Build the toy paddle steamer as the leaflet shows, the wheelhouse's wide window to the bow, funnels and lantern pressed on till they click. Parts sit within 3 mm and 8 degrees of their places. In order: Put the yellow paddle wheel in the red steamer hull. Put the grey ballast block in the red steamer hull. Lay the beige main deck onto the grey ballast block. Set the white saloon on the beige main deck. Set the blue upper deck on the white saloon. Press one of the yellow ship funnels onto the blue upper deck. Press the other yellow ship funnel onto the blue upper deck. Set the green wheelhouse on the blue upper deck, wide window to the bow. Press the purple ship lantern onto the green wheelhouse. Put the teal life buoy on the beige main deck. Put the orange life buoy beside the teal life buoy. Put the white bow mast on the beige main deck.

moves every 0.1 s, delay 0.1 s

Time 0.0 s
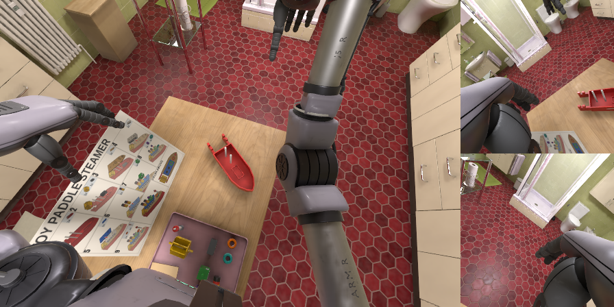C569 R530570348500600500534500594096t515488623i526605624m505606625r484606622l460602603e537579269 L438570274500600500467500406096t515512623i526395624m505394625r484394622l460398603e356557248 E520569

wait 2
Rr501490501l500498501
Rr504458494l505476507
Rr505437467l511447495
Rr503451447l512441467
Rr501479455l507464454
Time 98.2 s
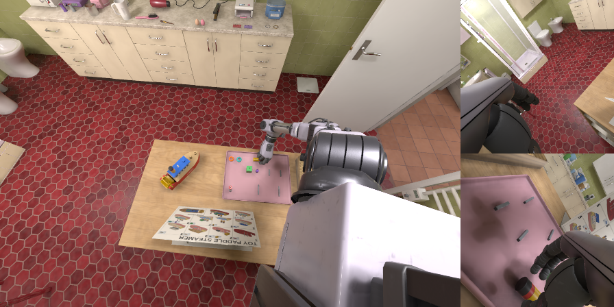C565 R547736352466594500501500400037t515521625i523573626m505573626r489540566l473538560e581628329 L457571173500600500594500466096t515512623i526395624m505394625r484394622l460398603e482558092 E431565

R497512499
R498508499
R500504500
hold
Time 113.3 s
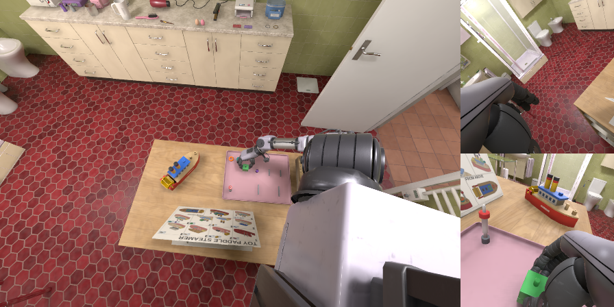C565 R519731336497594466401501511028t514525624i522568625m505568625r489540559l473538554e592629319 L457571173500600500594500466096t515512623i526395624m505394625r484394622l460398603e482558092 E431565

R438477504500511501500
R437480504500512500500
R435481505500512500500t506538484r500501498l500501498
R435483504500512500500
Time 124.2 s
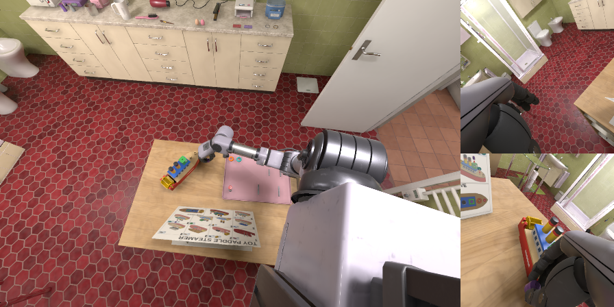C565 R464711338501600499402500480008t516534624i521559625m505557625r488543555l472540551e556649307 L457571173500600500594500466096t515512623i526395624m505394625r484394622l460398603e482558092 E431565

R437491504501519500500
R446495503501516500500
R457499502501513500500
R472502502501508500500
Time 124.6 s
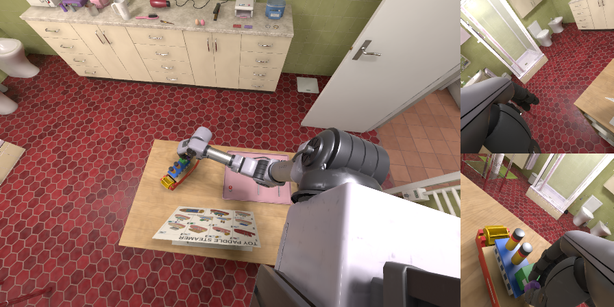C565 R439707339500600498400501506008t516534624i521559625m505557625r488543555l472540551e531650299 L457571173500600500594500466096t515512623i526395624m505394625r484394622l460398603e482558092 E431565

R484503501501504500500
Rt504532485i499483493m500483490
R499502500t502524490i499487495m500486493l500501499
hold
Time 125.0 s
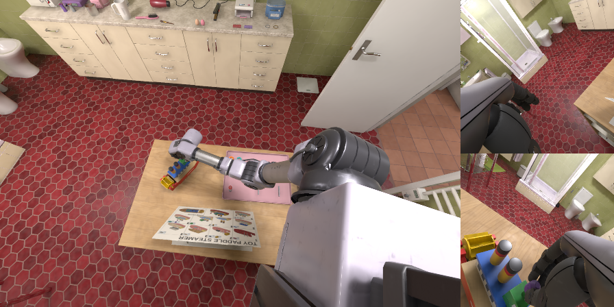C565 R430707339500600499401501514008t516534624i521559625m505557625r488543555l472540551e523648297 L457571173500600500594500466096t515512623i526395624m505394625r484394622l460398603e482558092 E431565

R500500500500501500500
hold
hold
R501502500502500501500
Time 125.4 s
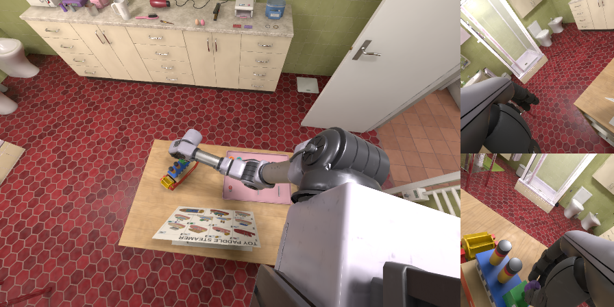C565 R430707340500600499401501515009t515534624i521559625m505557625r488543555l472541550e523648297 L457571173500600500594500466096t515512623i526395624m505394625r484394622l460398603e482558092 E431565

R502504499503500502500
R503506499
R502506500501500501500
R500504500
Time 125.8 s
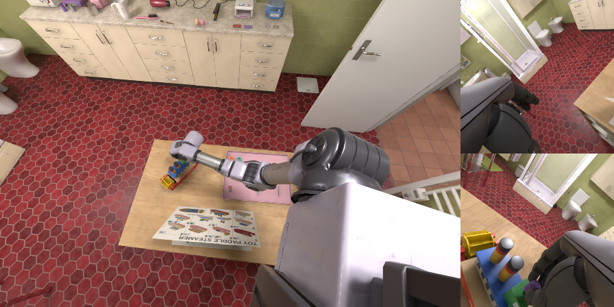C565 R431709339499600501401498515009t515534624i521559625m505557625r488543555l472541550e524649296 L457571173500600500594500466096t515512623i526395624m505394625r484394622l460398603e482558092 E431565

R500504499
hold
hold
hold
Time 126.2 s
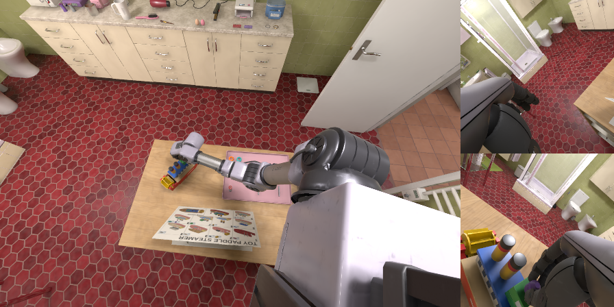C565 R431710339498600502401498515009t515534624i521559625m505557625r488543555l472541550e524649295 L457571173500600500594500466096t515512623i526395624m505394625r484394622l460398603e482558092 E431565

R500501500
R500503500
R500506500
R500508500
R500509500
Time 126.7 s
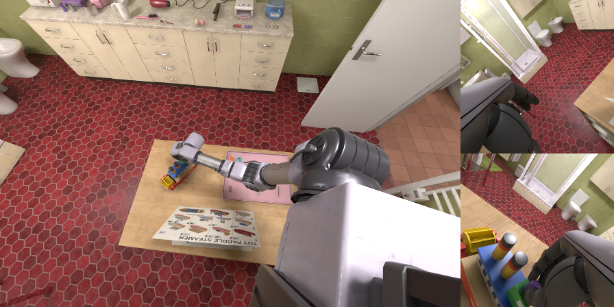C565 R431712340498600502401498515009t515534624i521559625m505557625r488543555l472541550e524649295 L457571173500600500594500466096t515512623i526395624m505394625r484394622l460398603e482558092 E431565

R501512500t503528488i499485494m500485492
R502513499t504532485i499484493m500484491
R503513498t504536482i499483492m500483490
Rm500483491
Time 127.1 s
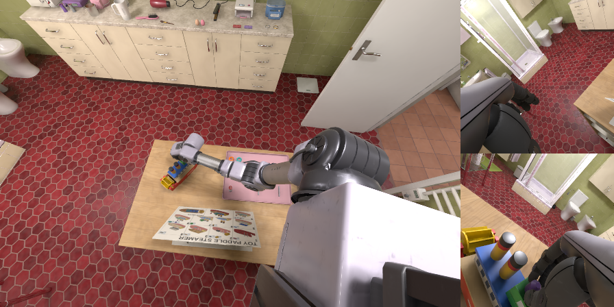C565 R430713340497600502401497515009t516533624i521557624m505556624r488543555l472541550e523649296 L457571173500600500594500466096t515512623i526395624m505394625r484394622l460398603e482558092 E431565

Rt504537482i499484493
R504510498
R504508498
R504504498
R504501498
R503499499
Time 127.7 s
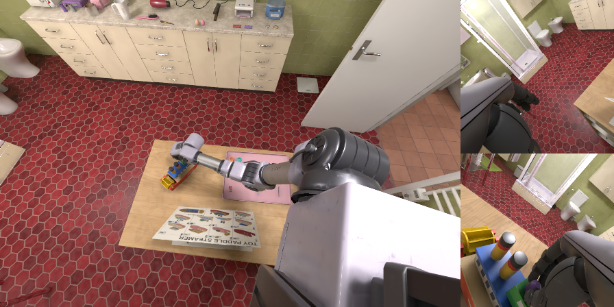C565 R430712340498600502401497515008t515534624i521558624m505557625r488543555l472541550e523649295 L457571173500600500594500466096t515512623i526395624m505394625r484394622l460398603e482558092 E431565

R502498499500500500500
Rt504532485i499483493m500483490
Rt503525490i499487495m500487493
hold
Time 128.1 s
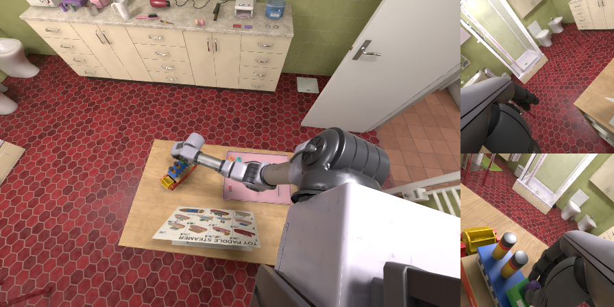C565 R431712339498600502401498515008t515534624i521558625m505557625r488543555l472541550e524649295 L457571173500600500594500466096t515512623i526395624m505394625r484394622l460398603e482558092 E431565

hold
hold
hold
R499500501
R498500501
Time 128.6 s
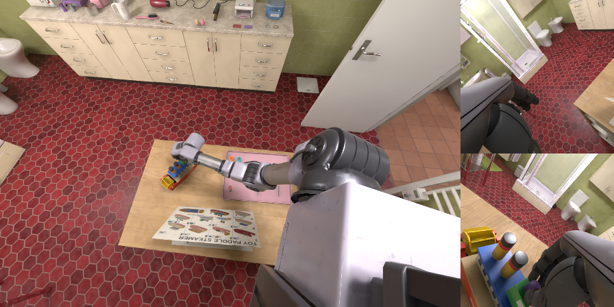C565 R431712339498600502401497515009t515534624i521558625m505557625r488543555l472541550e524649295 L457571173500600500594500466096t515512623i526395624m505394625r484394622l460398603e482558092 E431565

hold
hold
hold
R500500500t501513496i499493498m500493497
R500499500t499500500i500499500m500499500
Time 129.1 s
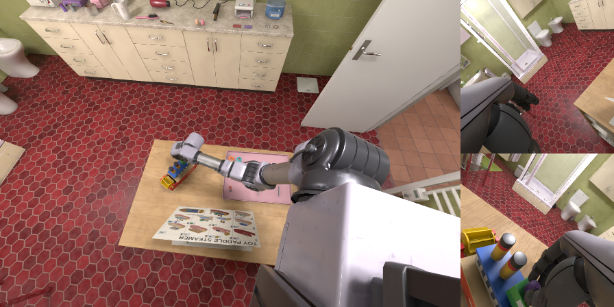C565 R431712340498600502401497515009t515534624i521558625m505557625r488543555l472541550e523649296 L457571173500600500594500466096t515512623i526395624m505394625r484394622l460398603e482558092 E431565

Rt500499500i500501500m500501500
hold
Ri500501500m500501500
Rt500500499i500501500m500501500
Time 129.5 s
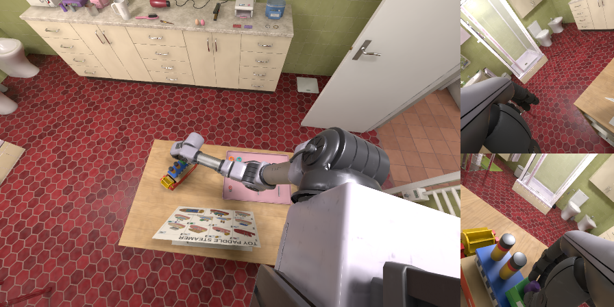C565 R431711340498600502401497515013t515531624i522560625m505558626r488543555l472541550e523649295 L457571173500600500594500466096t515512623i526395624m505394625r484394622l460398603e482558092 E431565

Rt500496500i500505500m500505500r500500501
Rt500491500i501510500m500512499r500498505l500498504
R500497500t500489500i501512500m500514499r500499505l500499504
R501494500t500490500i501511500m500512500r500499505l501497506
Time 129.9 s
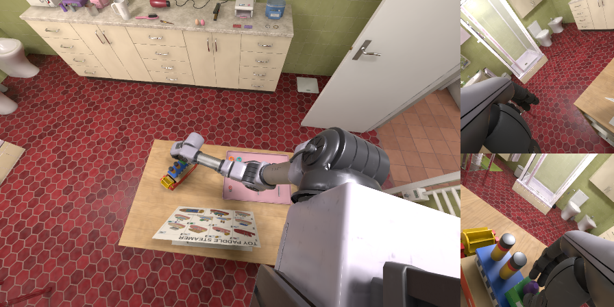C565 R431711340498600502401497515022t515527624i522565625m505564625r488542557l472540551e523649296 L457571173500600500594500466096t515512623i526395624m505394625r484394622l460398603e482558092 E431565

R507489501500502500500t500495500i501506500m500506500r500499505l500498505
R515485502500505500500i500502500r500499505l500499504
R526485503500508500500r500499503
R535489505499511499500r500499502l500500501
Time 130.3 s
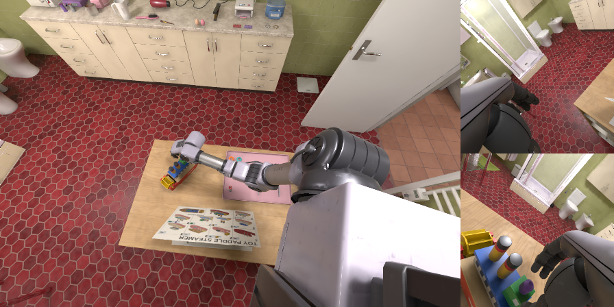C565 R434707340498600502402497518042t515518624i523575625m505575625r489541564l473538558e527650295 L457571173500600500594500466096t515512623i526395624m505394625r484394622l460398603e482558092 E431565

R547499506499515499500
R554508507499518500500l500500501
R560518508499520500500
R561523509499521499500
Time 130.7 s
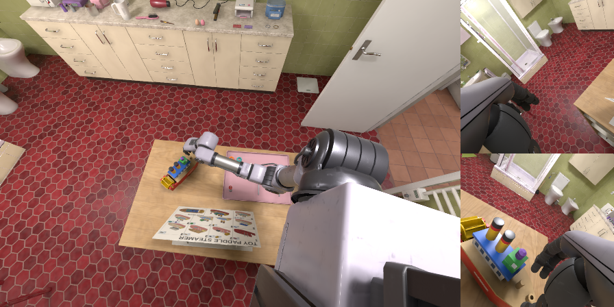C565 R452706343498600502408498538042t515518624i523575625m505576625r489540566l473538559e545653294 L457571173500600500594500466096t515512623i526395624m505394625r484394622l460398603e482558092 E431565

R561525508500521499500
R563526508500521499500
R562527508500520500500
R559527508500520500500
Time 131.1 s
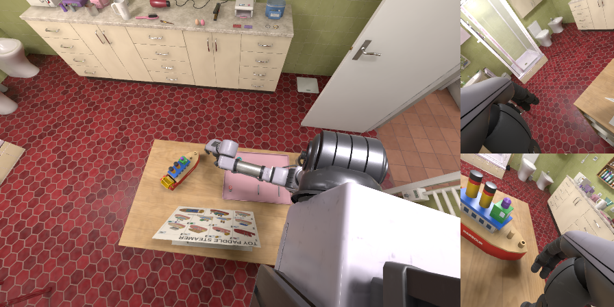C565 R478715347500600501423499564042t515518624i523575625m505576625r489540566l473538560e566651292 L457571173500600500594500466096t515512623i526395624m505394625r484394622l460398603e482558092 E431565

R557529507499520499500
R552529507499518500500
R544527506500515500500
R535524504500512499500
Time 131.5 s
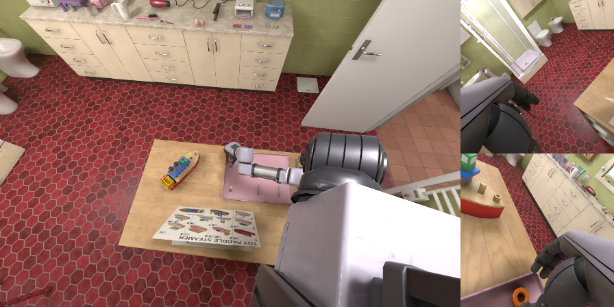C565 R501727351500600500444500583042t515518624i523575625m505576625r489540566l473538560e580647292 L456571173500600500594500466096t515512623i526395624m505394625r484394622l460398603e482558092 E431565

R521518503500508500500
R513513502500504500500
R506506500
hold
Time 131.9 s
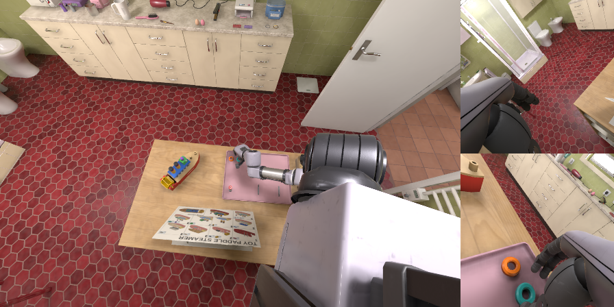C565 R512735352500600500454500589042t515518624i523575625m505576625r489540566l473538560e582646292 L457571173500600500594500466096t515512623i526395624m505394625r484394622l460398603e482558092 E431565

R500500500
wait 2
R499502500500501500500
R499504500
R499508500
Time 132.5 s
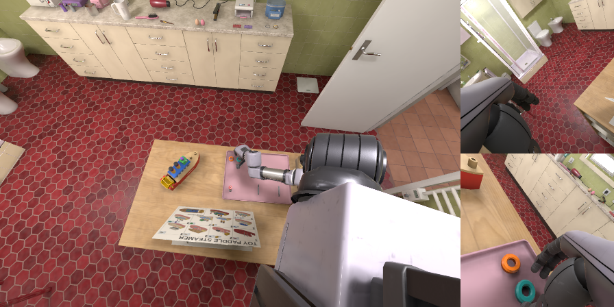C565 R512736352500600500455500589042t515518624i523575625m505576625r489540566l473538560e582646292 L457571173500600500594500466096t515512623i526395624m505394625r484394622l460398603e482558092 E431565

R500511500
R499511500
R500508500
R500504500
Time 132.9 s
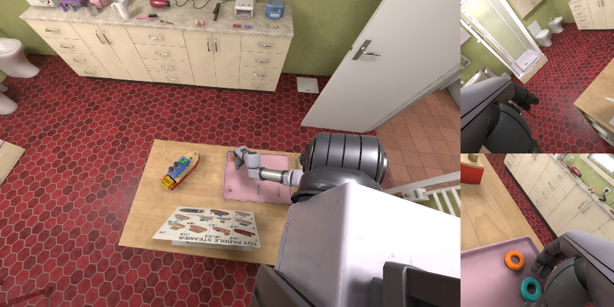C565 R512740352500600500455500589042t515518624i523575625m505576625r489540566l473538560e579647292 L457571173500600500594500466096t515512623i526395624m505394625r484394622l460398603e482558092 E431565

hold
hold
Rt500503500i500497500m500497500
Rt500504500i500496500m500496500
Rt500504500i500496500m500496500
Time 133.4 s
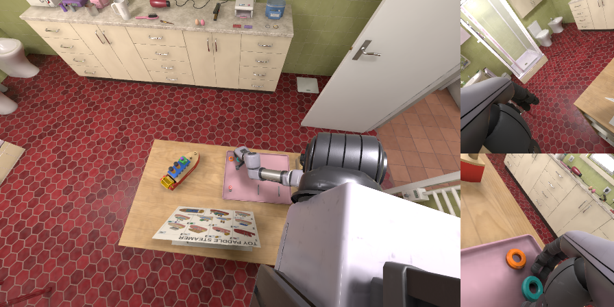C565 R512741352500600500455500589039t515520624i523574625m505574625r489540566l473538560e578647292 L457571173500600500594500466096t515512623i526395624m505394625r484394622l460398603e482558092 E431565

Rt500504500i500496500m500496500
Ri500496500m500496500
Rt500503500i500496500m500496500
Rt500503500i500495500m500496500
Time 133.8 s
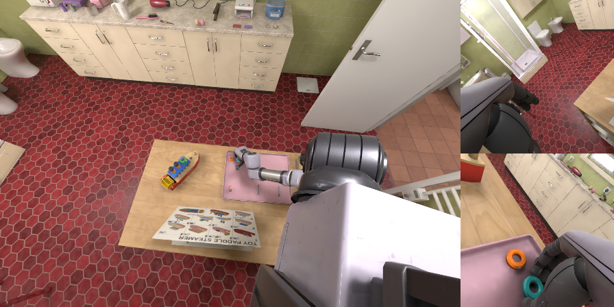C565 R512741352500600500455500589030t515524624i522569625m505569625r489540566l473538560e578647292 L457571173500600500594500466096t515512623i526395624m505394625r484394622l460398603e482558092 E431565

Rt500499500i500495500m500501500
Rt500506499i500497499m500498499
Rt502521494i499491497m500491496r500501498l500500498
Rt503534488i499485495m500484494r500500497
Rt503526491i499487496m500488495r500500497l500500497
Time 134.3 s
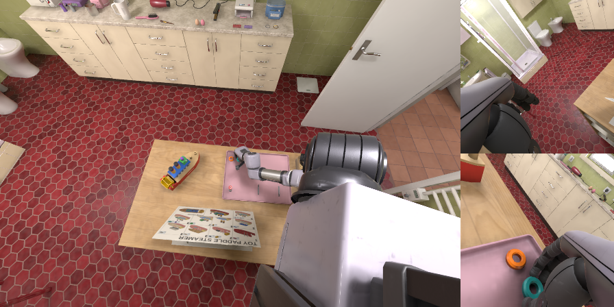C565 R512741352500600500455500589027t515525624i522567625m505568624r489540566l473538559e578647292 L457571173500600500594500466096t515512623i526395624m505394625r484394622l460398603e482558092 E431565

R499498500t503525492m500487496r500500497
R497494499t503526491i499486496m500486495r500500497l500500498
R489488500500498500500r500500497l500500498
R476481500500496500500t503528491r500500497l500500498
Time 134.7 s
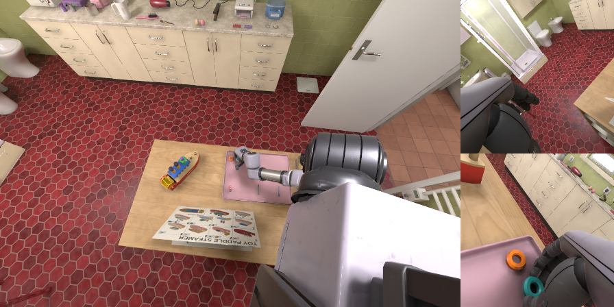C565 R512740352500600500455500589026t515526624i522566625m505567625r489540561l473538556e579647292 L457571173500600500594500466096t515512623i526395624m505394625r484394622l460398603e482558092 E431565

R461477500500494500500t504528490i499486496m500485495r500501497l500500498
R449476499500492500500t504529489i499485495m500485494l500501498
R441477499500490500500t504530489r500501498l500501498
R437480498500489500500i499484495r500501498l500501498
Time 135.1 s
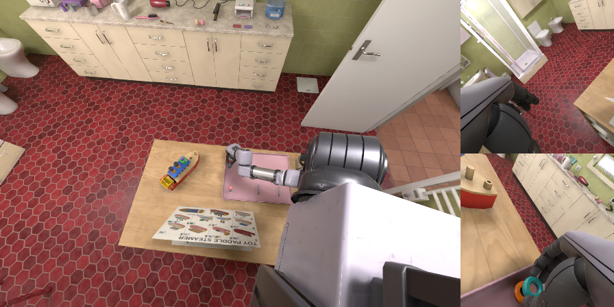C565 R497731352500600500448500585025t515526624i522566625m505567625r488541558l473538553e573649291 L457571173500600500594500466096t515512623i526395624m505394625r484394622l460398603e482558092 E431565

R436483498500489500500t504531488m500484493
R436485498500489500500t504532487r500502499l500501499
R434487499500489500500t504533487i499483494m500483493
R434491499500489500500t504534486i499482494l500501499
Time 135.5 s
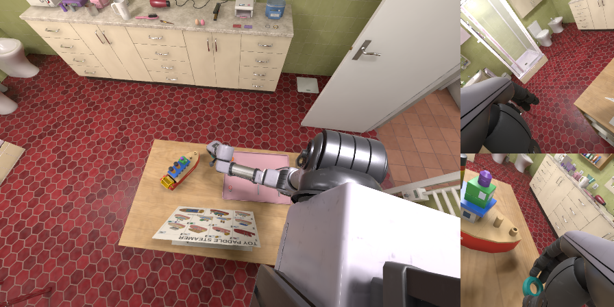C565 R470723350500600500435500576025t515527624i522566625m505567625r488542556l472539551e553653291 L457571173500600500594500466096t515512623i526395624m505394625r484394622l460398603e482558092 E431565

R439495499500490500500t504536485m500482492
R446499499500491500500
R460502499500494500500t505536485
R474503499500496500500
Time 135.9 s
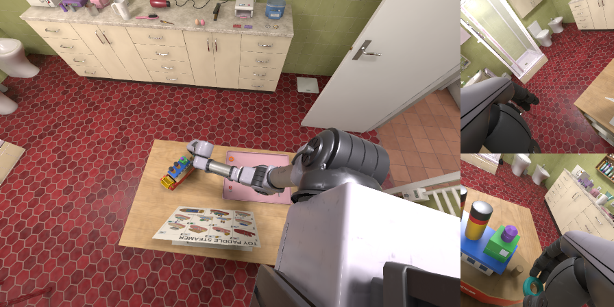C565 R445721349501600500424501566025t515527624i522566625m505567625r488543556l472540551e530651293 L457571173500600500594500466096t515512623i526395624m505394625r484394622l460398603e482558092 E431565

R489504500
hold
hold
hold
